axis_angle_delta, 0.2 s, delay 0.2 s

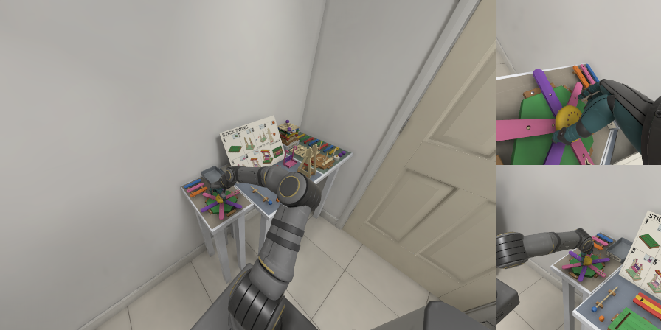R 491 -214 817, 0 0 -100, 98 19 0, 52, tips 18 -6 103, 13 80 105, 5 36 62. Base. Camera -2 94 1440, 54 -58 -60, -73 -68 0

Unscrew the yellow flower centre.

position: 0.0 -0.4 -0.1; rotation: 0.54 0.72 0.42 0.2; gripper: 4.7; thumb: -0.7 0.5 0.0; index: 0.0 0.1 0.0; middle: 0.0 0.0 0.0
base: 0.0 0.0 0.0
